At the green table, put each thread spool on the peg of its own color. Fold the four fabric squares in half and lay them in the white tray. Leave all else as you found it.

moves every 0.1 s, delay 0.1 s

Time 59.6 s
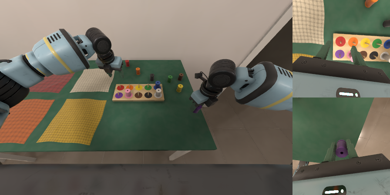C551 R561603319500600501592499540031e625552277 L458589366504597526599500484061e401543298 E500552

R500484500
R500489500
hold
R500499500
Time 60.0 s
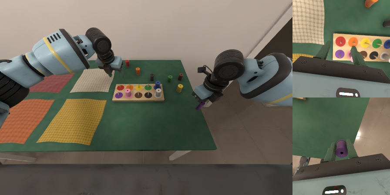C551 R561595319500600501592499540031e625549277 L458589366504597526599500484061e401543298 E500552

hold
hold
B504500500
B515500500
B530500500
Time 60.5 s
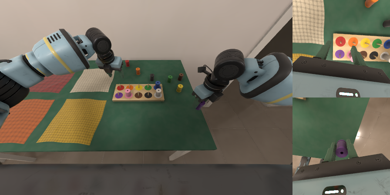C551 R561595319500600501592499540031e625549278 L458589367504596526599500484061e401543298 E500552

R500502504499500500500 B543500500
B552500500
B555500500
B553500501
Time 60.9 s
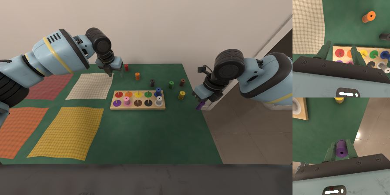C551 R561595319500600500592500540031e625549277 L458589366504596526599500484061e401543298 E500552

B546500501
B534500500
B520500500
hold
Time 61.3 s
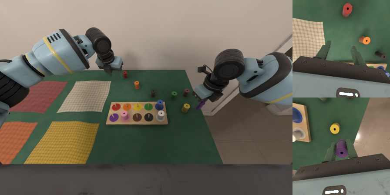C552 R561595318500600500592500540031e625549276 L458590366504597525599500484061e401543297 E500552

hold
hold
hold
hold
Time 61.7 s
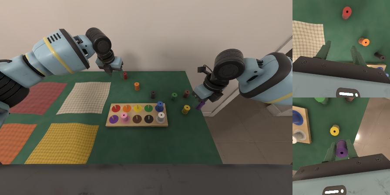C551 R561595319500600500592499540031e625549278 L458589367504596526599500484061e401543299 E500552

hold
hold
L501501503501500500500
L502504508
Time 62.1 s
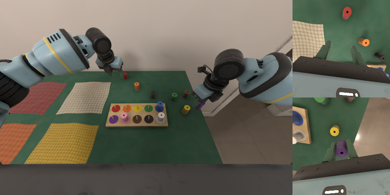C551 R561595319500600500592500540031e625549277 L458589366504596526599500484061e401543298 E500552

L503507513502499500500
L503508518504499499500
L505511523505499499500
L506513528506499499500
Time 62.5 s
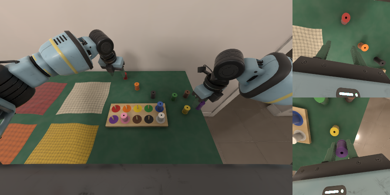C551 R561595319500600500592500540031e625549277 L459592372504596529599500485061e404544299 E500552

L506516531507499499500
L506518532508499499500
L505520527506499499500
L503520522504499500500
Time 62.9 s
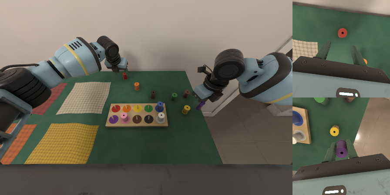C551 R561595319500600500592499540031e625549277 L462599385505592538599500487061e413549302 E500552

L502522517
L502523513
L501521510
L500519509
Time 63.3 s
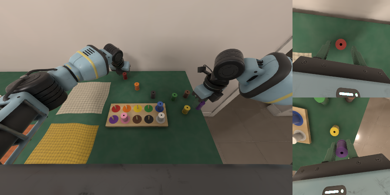C551 R561595319500600500592499540031e625549277 L463608393505591541599500488061e422554303 E500552

L500514506
L500509503
L500504502
hold
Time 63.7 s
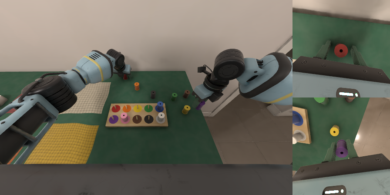C551 R561595319500600500592500540031e625549277 L463615396505591542599500487061e427556304 E500552

hold
L500499501500500500497
L500498503
L500498502500500500497
L500499501500500500497
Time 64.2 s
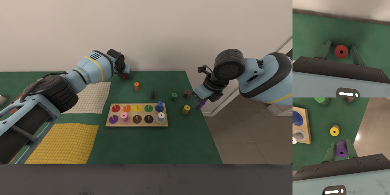C551 R561595319500600500592500540031e625549277 L463615397505591542599500488058e429556304 E500552

hold
L500499500500500500497
hold
L500500500500500500497
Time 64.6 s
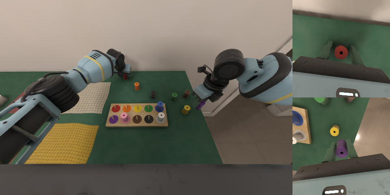C551 R561595319500600500592500540031e625549277 L463614397505591542599500488052e429556304 E500552

hold
L500500500500500500497
hold
L500500500500500500497
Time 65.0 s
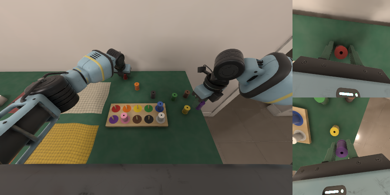C551 R561595319500600500592500540031e625549277 L463614397505591542599500488046e429556304 E500552

hold
L500500500500500500497
hold
L500500500500500500497
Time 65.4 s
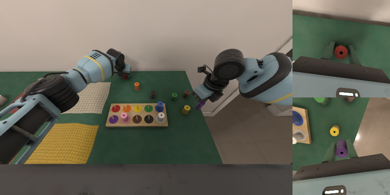C551 R561595319500600500592500540031e625549277 L463614397505591542599500488040e429556304 E500552

hold
L500500500500500500497
hold
L500500500500500500497
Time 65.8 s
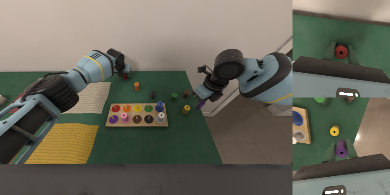C551 R561595319500600500592500540031e625549277 L463614397505591542599500488034e429556304 E500552

hold
L500500500500500500497
hold
L500500500500500500497
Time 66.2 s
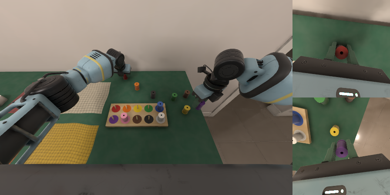C551 R561595319500600500592500540031e625549277 L463614397505591542599500488029e429556304 E500552

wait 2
L500497499
L500493498e494493501
L500486498
L500481497
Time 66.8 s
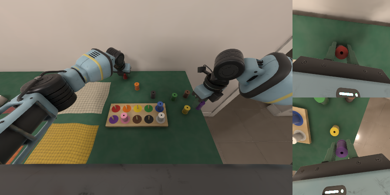C551 R561595319500600500592500540031e625549277 L463613397505591542599500488029e428555304 E500552

L499475495
L499471492
L499470486
L499474478
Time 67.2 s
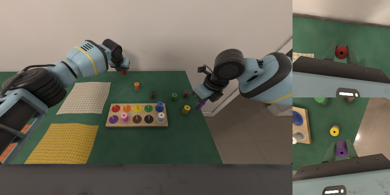C551 R561595319500600500592500540031e625549277 L463601394505591542599500488029e422550304 E500552

L498483468500501500500
L498493461e463496488
L498499458e466499487
L498500458e469500486
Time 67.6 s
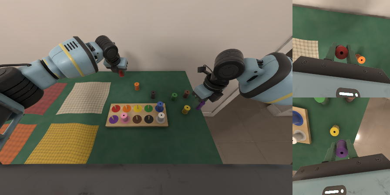C551 R561595319500600500592500540031e625549277 L462594379505590542599500487029e407547300 E500552

L498502458500501500500e472501486
L497502458e474501486
L497502458e478501487
L498501458499501500500e480501487
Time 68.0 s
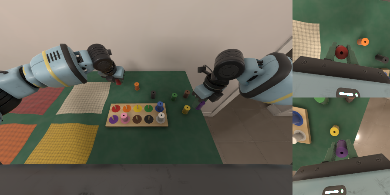C551 R561595319500600500592500540031e625549277 L461595360506590543599501486029e394547294 E500552

L498501458e481501487
L498502459e482502487
L498502462e486501489
L499501467499501500500e489500491
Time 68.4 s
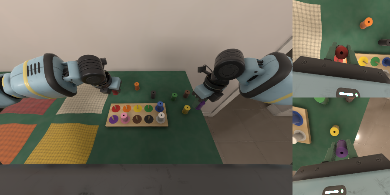C551 R561595319500600500592500540031e625549277 L460595342506590543599500485029e386548288 E500552

L499502473
L499501479
L499501485
L499500491
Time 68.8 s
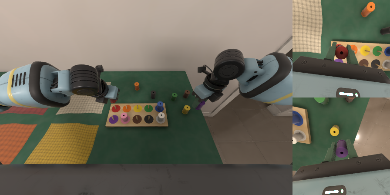C551 R561595319500600500592500540031e625549277 L459596330507591542599500484029e382548285 E500552

L500500496
hold
hold
L500502500
L500505500
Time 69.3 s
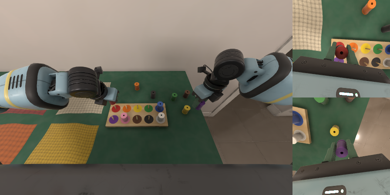C551 R561595319500600500592500540031e625549277 L459596329506591542599500484029e381548284 E500552

L500508500
L501510500
L501509501
L500508501
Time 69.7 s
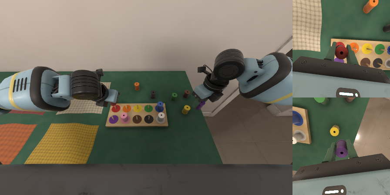C551 R561595319500600500592500540031e625549277 L459599329506591542599500484029e381550284 E500552

L500507500
L500507500
L500506500
L500506500
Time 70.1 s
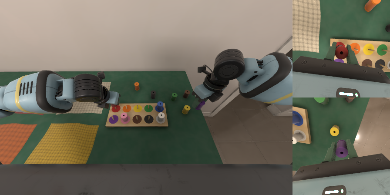C551 R561595319500600500592500540031e625549277 L459602329506591542599500484029e381552284 E500552

L500506500
L500507500
L500508500
L500509500e498501499
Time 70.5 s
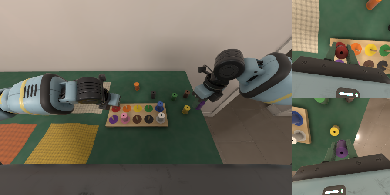C551 R561595319500600500592500540031e625549277 L459605329506591542599500484029e382553284 E500552

L500510499
L500510500
L500509500
L500506500
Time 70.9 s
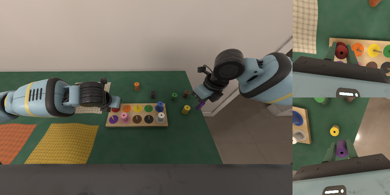C551 R561595319500600500592500540031e625549277 L459609329506591542599500484029e382555284 E500552

L500503500
hold
hold
L500500500500500500516
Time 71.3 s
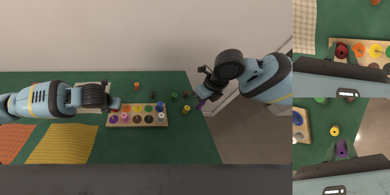C551 R561595319500600500592500540031e625549277 L459611329506591542599500484029e382555283 E500552

hold
hold
hold
hold
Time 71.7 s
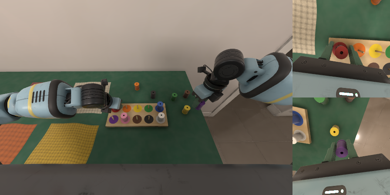C551 R561595319500600500592500540031e625549277 L459611329507591542599500484045e382555283 E500552

L500497500
L500492500
L500486500
L500481500
L500475501
